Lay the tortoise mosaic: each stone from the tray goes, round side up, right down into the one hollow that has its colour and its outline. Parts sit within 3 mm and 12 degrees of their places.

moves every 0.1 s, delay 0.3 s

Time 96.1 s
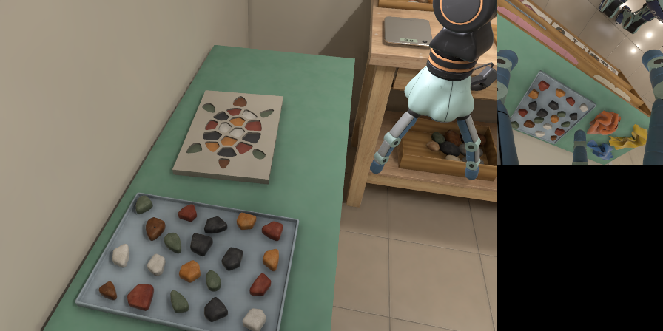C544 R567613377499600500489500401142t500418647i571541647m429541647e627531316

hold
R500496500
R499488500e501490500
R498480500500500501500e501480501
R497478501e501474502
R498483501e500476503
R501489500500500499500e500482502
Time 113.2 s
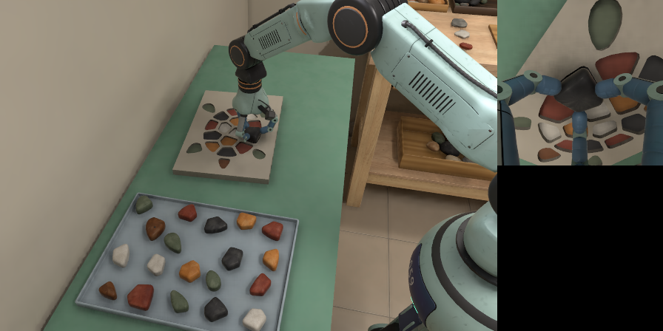C544 R500683476501600501400501496039t500469634i523513632m478512632e550576421

hold
hold
R500500500t500505498i494497497m506497497
Rt500499500i499500500m501500500
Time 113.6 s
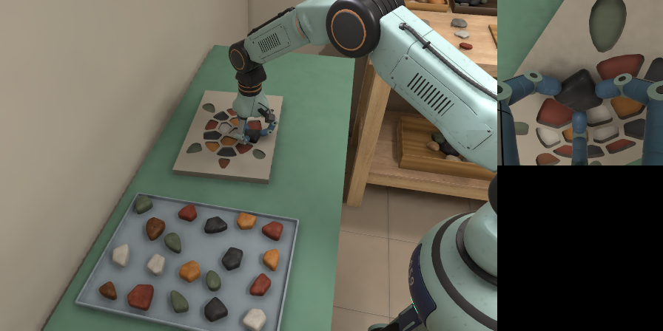C544 R500686477501600501400501496039t500469634i523514632m478512632e550577421

Rt500498503i502501500m498501500
R500499500t500497503
R500497500m498501500
R500494500i504502501m496503501
R499487498t500502497m496503501
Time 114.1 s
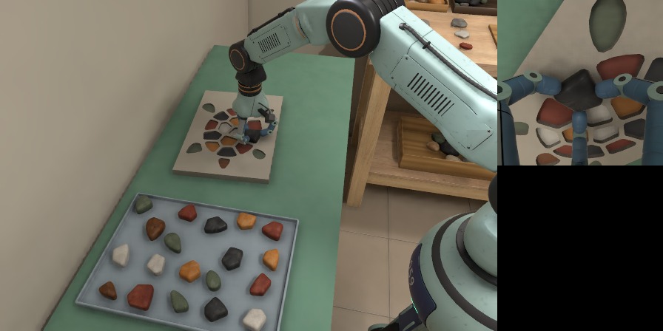C544 R500686477501600501400501496040t500468634i523514632m477512632e550577421

R497481494t500502497
R490480483500499500500
R483484471t500500499
R474487458500498501500
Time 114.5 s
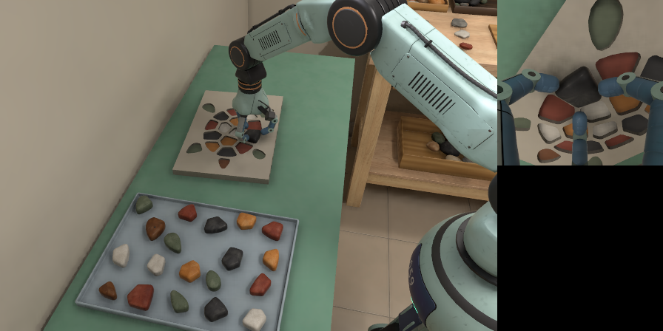C544 R500683476500600501400500496047t500466636i526516633m474515633e550575420

R469490448500497501500
R467494442500497501500
R466497442500497501500
R466499442500497501500
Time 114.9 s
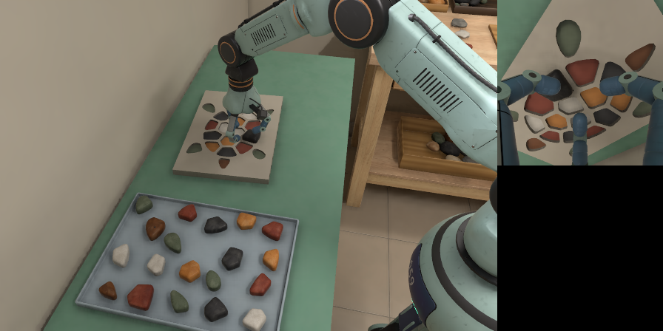C544 R493675465500600501400500494048t500468633i527516633m472516633e548568413

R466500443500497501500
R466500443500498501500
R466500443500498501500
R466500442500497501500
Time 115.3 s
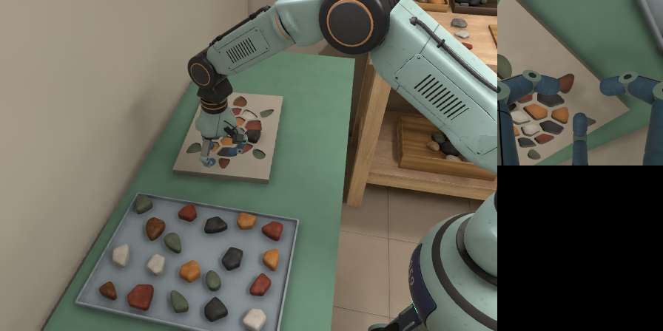C544 R477673440498600502401499489048t500468633i527516633m472516633e541564399

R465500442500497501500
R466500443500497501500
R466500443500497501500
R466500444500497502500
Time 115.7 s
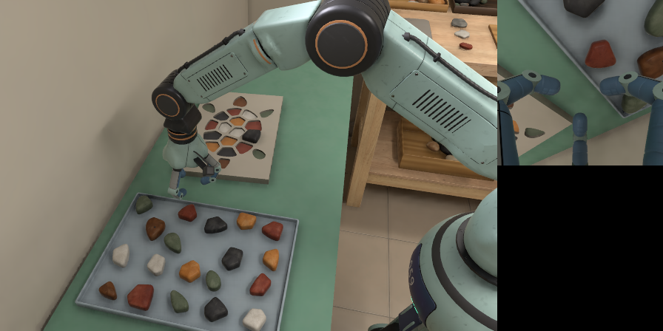C544 R462673415497600503401498486048t500468633i527516633m472516633e534566387

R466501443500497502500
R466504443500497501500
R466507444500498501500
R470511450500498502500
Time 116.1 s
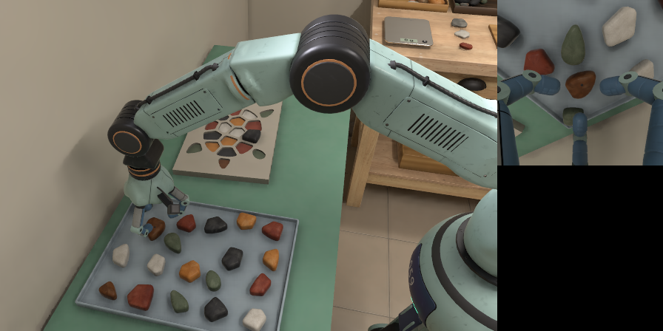C544 R447673390496600503402497481048t500468633i527516633m472516633e527572374

R475514459500498502500
R484513473
R492510487500499501500
R497505495
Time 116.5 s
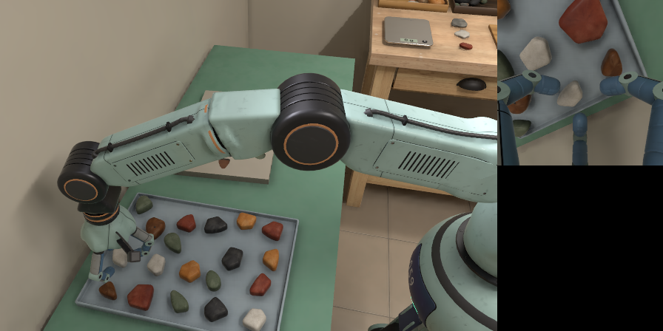C544 R434675369495600503402496478048t500468633i527516633m472516633e519588362

R499502499
hold
hold
R500510500t500504499i496498500m504498500
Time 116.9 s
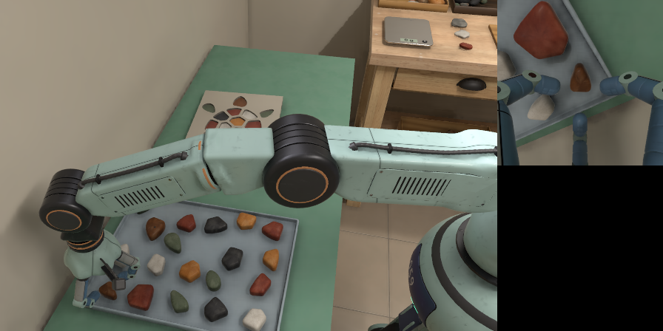C544 R428680359494600504403495476048t500468633i527516633m472516633e517599358

R500519500
R499519500i496497500m505497500
R499512500
R500506500t500504500i498498499m502499499
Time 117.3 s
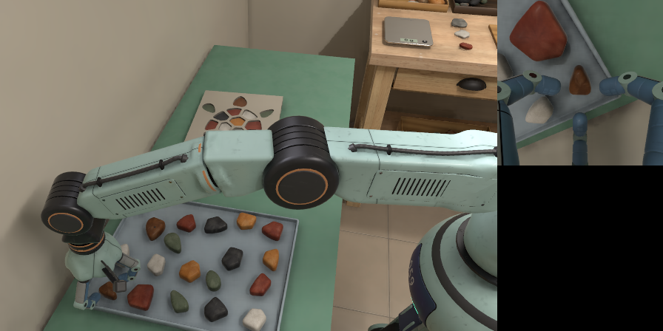C544 R428683359494600504403495476045t500470633i526515633m474515633e517600358

Rt500502500i499499500m501500500
hold
hold
Rt500504500i495498500m504497500
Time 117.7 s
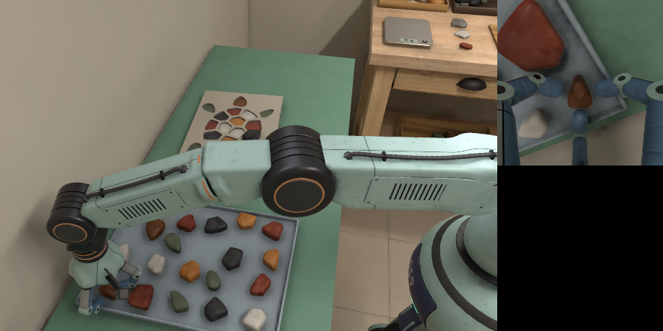C544 R428688359493600504403494476036t500473633i523513632m477513633e516604358

hold
Rt500504500i495498500m504497500
Rt500503500i496497500m505497500
Rt500503500i496497500m505498500
Rt500503500i496497500m505497500
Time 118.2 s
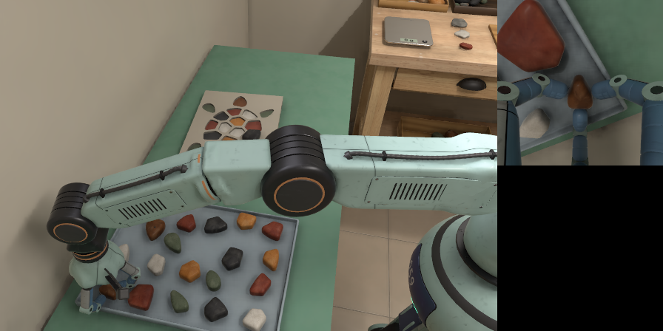C544 R428688359493600504403494476029t500477633i519511633m481511633e516604358

Rt500500499i498499498m502499498
Rt500502498i495497496m504498496
Rt500503497i493496495m507496495
Rm506497496
hold
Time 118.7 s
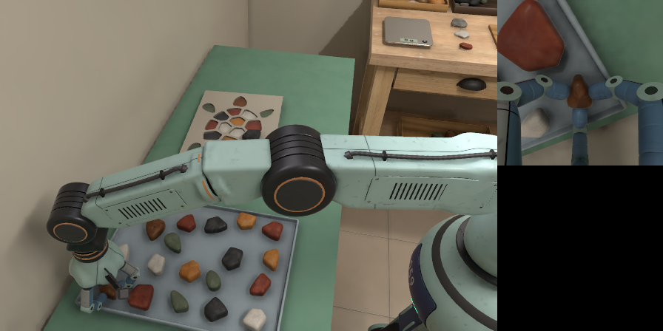C544 R428688359493600504403494476023t500479633i517509633m484509633e516604358

Rt500504498m505497497
R500499500
R500498500
R500496500
R500492500
R500488500
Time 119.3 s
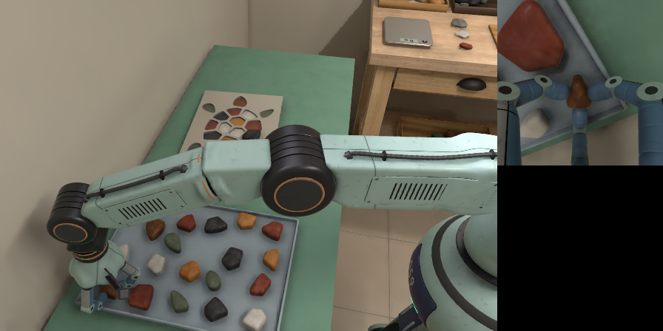C544 R428688359493600504403494476022t500479632i516509632m484509632e516604358

R500484500
R501483502
R502485504
R502490504
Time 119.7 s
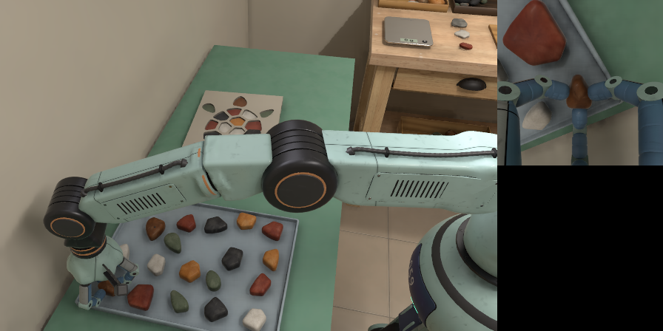C544 R428684359493600504403494476022t500479632i516509632m484509632e516602358

R502496502
hold
hold
hold
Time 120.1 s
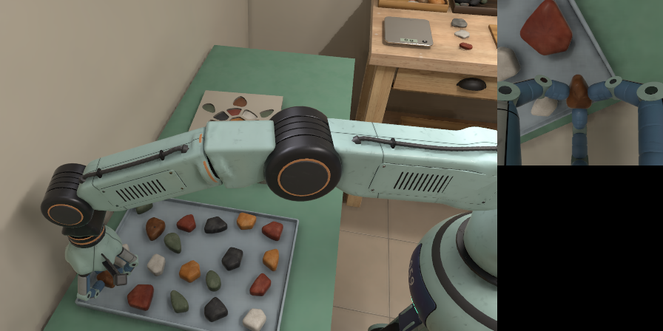C544 R428678360493600504403494476022t500479632i516509632m484509632e517596359

R502494504500501499500
R506489511500503499500
R514492526500507500500
R523497541500511500500
R530499552500514500500
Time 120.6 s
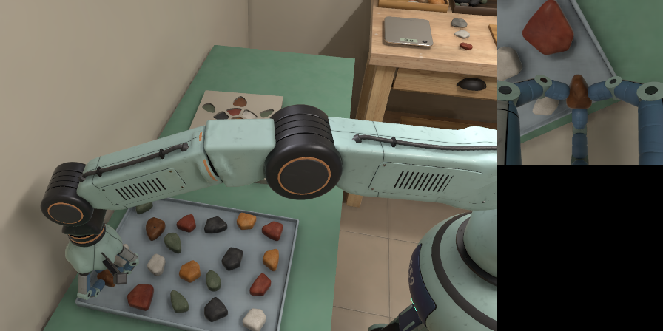C544 R429678360494600504403495476022t500479632i516509632m484509632e518595359

R534499558500516499500
R535499561500517499500
R536500562500517499500
R535500562500517500500
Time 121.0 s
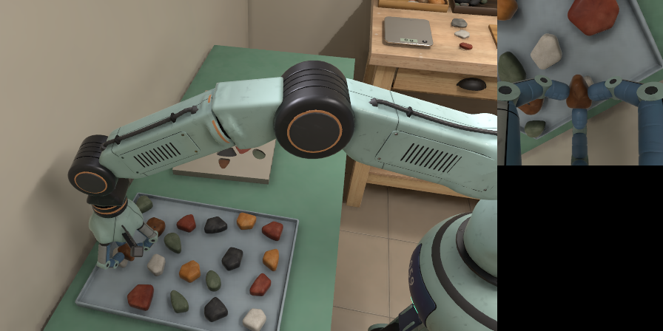C544 R438676377494600504400495492022t500479632i516509632m484509632e522580367

R535499561500517500500
R536499562501517499500
R535500562501517499500
R535502562501517499500
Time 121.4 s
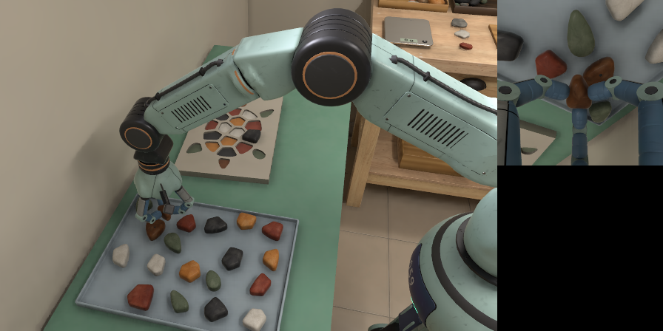C544 R453675403496600505402495517022t500479632i516509632m484509632e529570380

R533503559501516500500
R530507554501515500500
R527512547501513500500
R518512531501508500500
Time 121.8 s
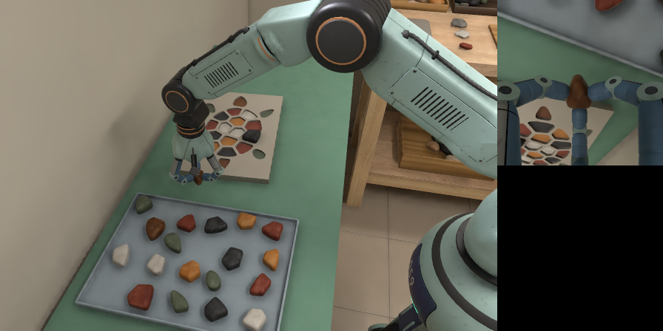C544 R467675427497600506408495539022t500479632i516509632m484509632e537566393

R509509516500504500500t500504497i495497497m504497498
R503505506
hold
R500500500501500500500
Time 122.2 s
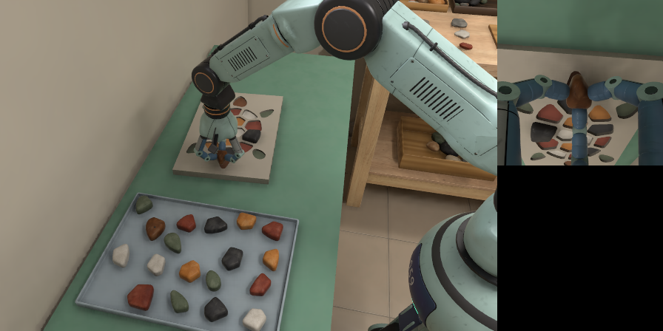C544 R481680450498600507418495557022t500479632i516509632m484508632e541568404

hold
hold
R499504500
R499509500
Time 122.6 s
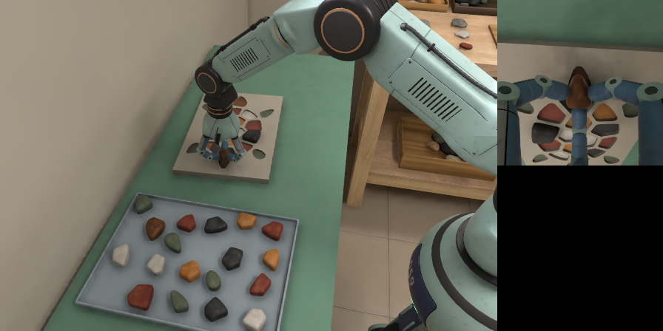C544 R482681451499600507419495559022t500479632i516509632m484508632e541569405

R499511500
R499509500
R500506500
R500504500
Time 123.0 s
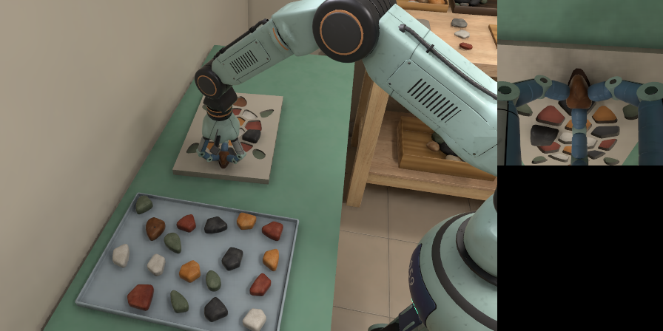C544 R482683451499600508419494558022t500479632i516509632m484508632e541570405

hold
hold
hold
R500501499t500502499i498498499m503498499
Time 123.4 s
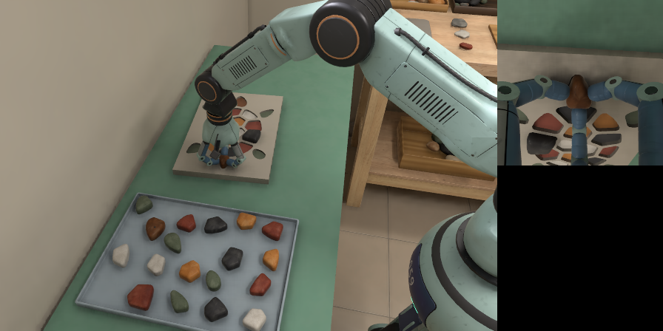C544 R481686451499600508419494558022t500479632i516509632m484508632e540572406

Rt500499500i499500500m501500500
Rt500498500i502501500m498501500
R500499500t500496500i504502500m496502500
R500497500t500491500i510506500m490506500
R500494500t500493500m491506500
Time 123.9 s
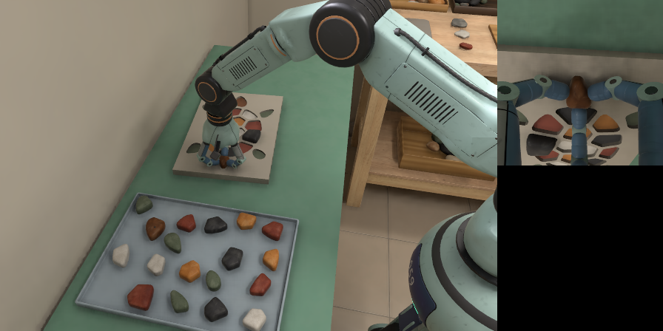C544 R481686451499600508419494558023t500478632i516509632m483508633e540572406

R501488499t500496500i506504500m494504500
R502481495500499499500m498502500
R507480483500497499500t500500501m500501500
R512484469499495499500
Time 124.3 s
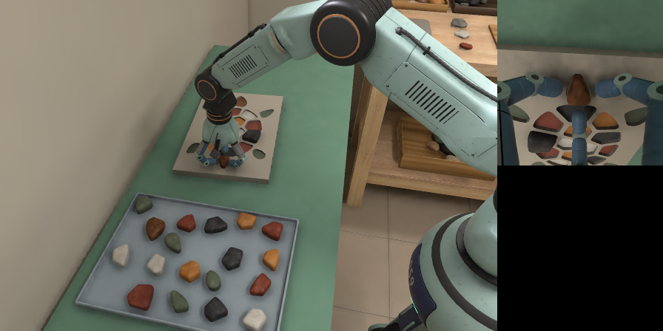C544 R481684451499600508419495558042t500470632i524514633m475514633e540571405

R518488454499493499500
R522492444498491499500
R524495439498491499500
R524498438497491499500
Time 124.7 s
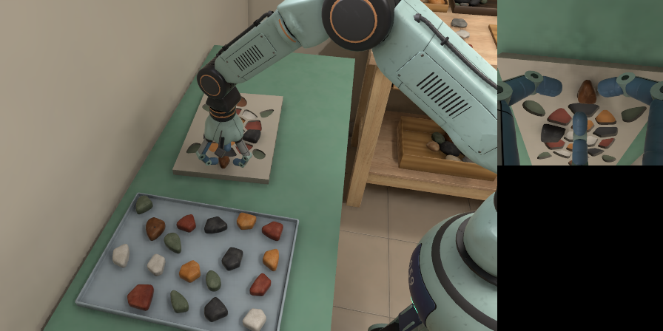C544 R485677441499600507416495554043t500470633i525515632m474515633e543562400

R524500437497490499500
R524501438497490499500
R524503438497490499500
R524507439498491499500
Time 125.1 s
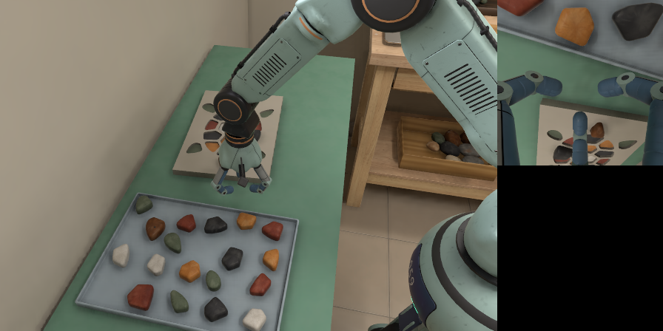C544 R495675415499600505409497542043t500470633i525515632m474515633e548549388

R521512446498492499500
R517514455498493499500
R511512471498495499500
R506509485
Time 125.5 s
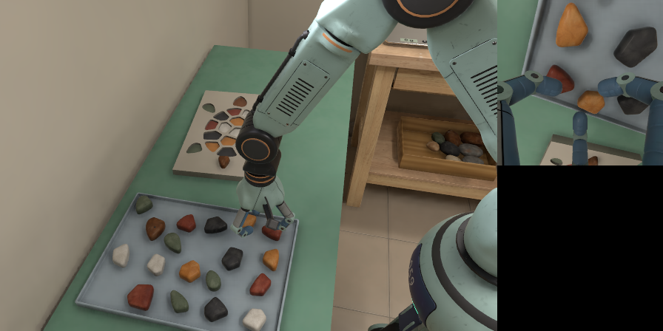C544 R505677388499600502404499529043t500470633i525515632m474515633e551542375

R502505495499499500500
hold
hold
R501507499
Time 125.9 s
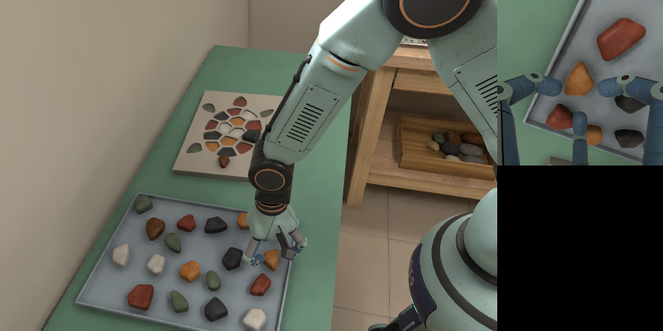C544 R509682377500600501403500523043t500470633i525515632m474515633e550542369

R501514498
R500513499
R499508500
R501504500
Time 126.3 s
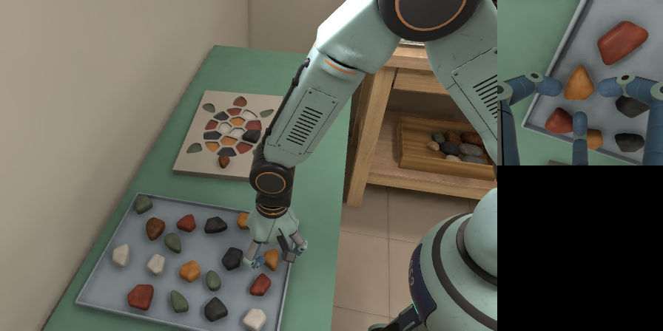C544 R509684377500600500403500522043t500470633i525515632m474515633e549543369

hold
R500500500
hold
Rt500506500i496497500m504497500
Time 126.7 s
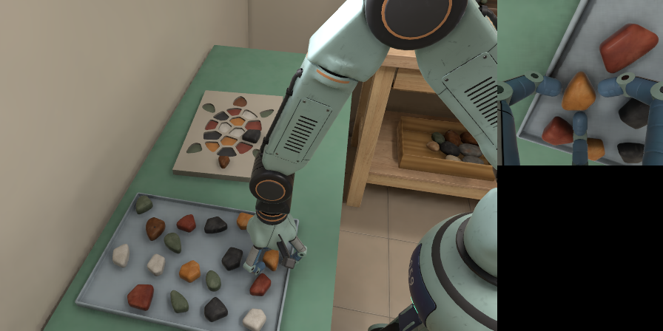C544 R509687376500600500403500522043t500470633i525515632m474515633e546545370

hold
Rm504497500
Rt500504500i496498500m505498500
Ri496498500m505498500
Rt500503500i496498500m505498500
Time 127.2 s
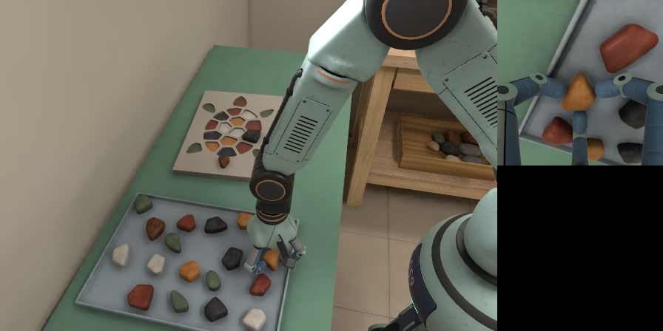C544 R509687376500600500403500522035t500475633i522513632m477513633e546545370

Rt500498500i498499500m502499500
Rt500500498i498499498m503498498
Rt500502498i496497497m504497497
hold
Rt500504499i495497498m505497498
R500499500i494497497m506497497
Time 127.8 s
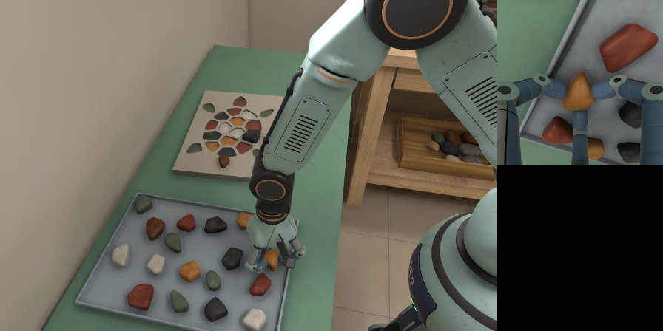C544 R509687376500600500403500522028t500477632i519511632m481511633e546545370

R500498500t500505498
R500495500i493496496m507497496
R500491500
R500486500
R500483500
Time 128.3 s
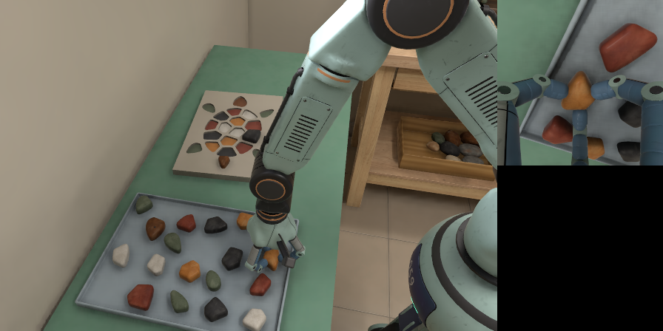C544 R509687376500600500403500522028t500477633i519511632m482510633e546545370

R499483503
R498487505
R498493503
R499498501
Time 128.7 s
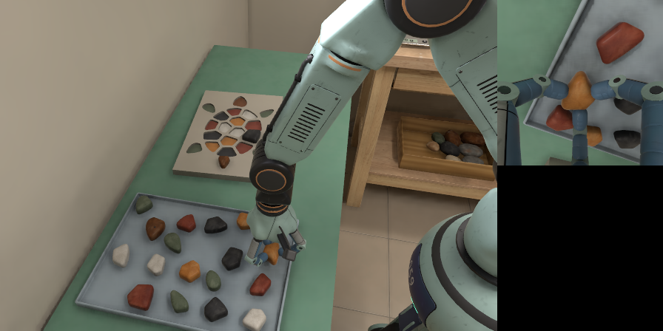C544 R509681376500600500403500522028t500477633i519511632m482510633e550541369

hold
hold
R499493504500503500500
R496487510500508500500
R491489523500518500500
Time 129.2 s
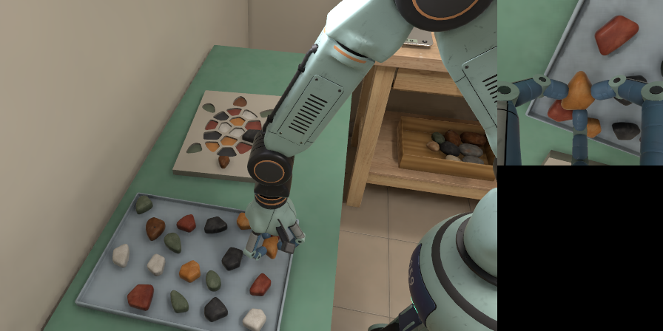C544 R509678378500600500403500522028t500477633i519511632m482510633e552540369

R485496537500529500500
R479499550500538500500
R476499558500545500500
R475500561500548500500
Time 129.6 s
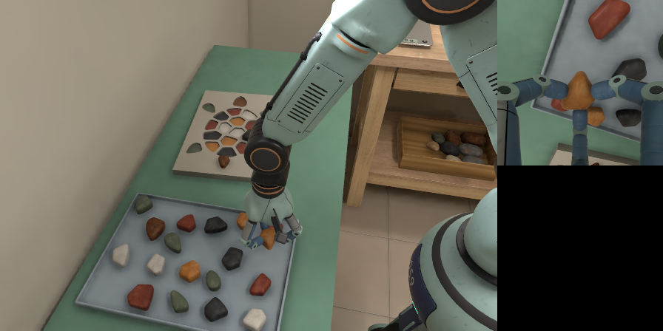C544 R507674383500600500407500536028t500477633i519511632m482510633e554539371

R475500561501548501500
R475500561501547501500
R475500561501547500500
R474500561501548500500
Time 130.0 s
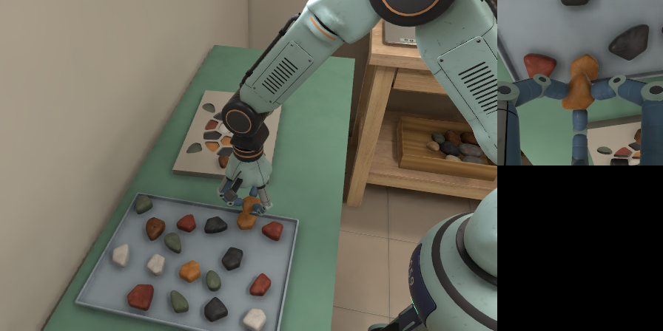C544 R497674407500600499447501585028t500477633i519511632m482510633e550545383

R474500562501549500500
R474501562502548501500
R475503560502546501500
R478507553501542501500
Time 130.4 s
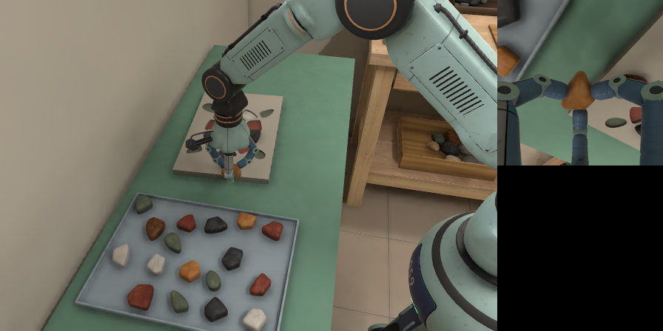C544 R487674433500600499516501599028t500477633i519511632m482510633e545557397

R481511545501535501500
R487511528501522501500
R493508514501511501500
R497504505501504500500
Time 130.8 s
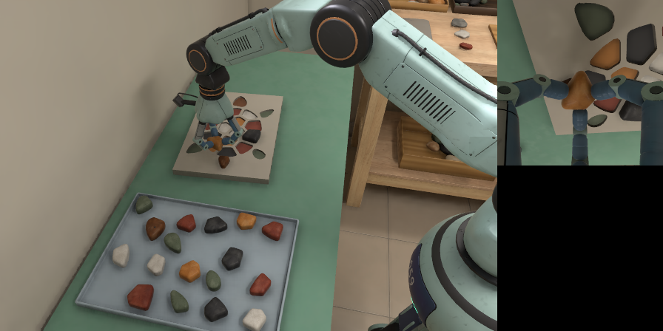C544 R477675459500600500575500566028t500477633i519511632m482510633e540577410

R499502501501501500500
hold
hold
hold
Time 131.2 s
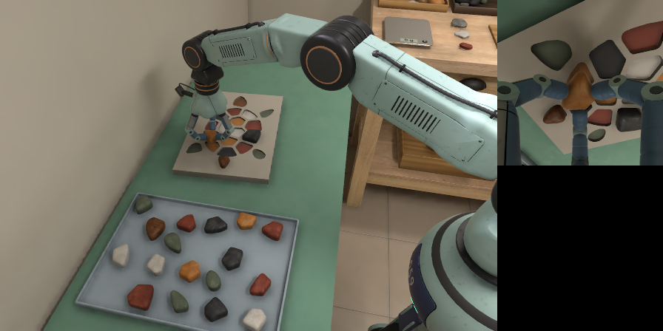C544 R474678467499600500588500548027t500477633i519511632m482510633e539589415

hold
R501508500
R502516500
R502516500
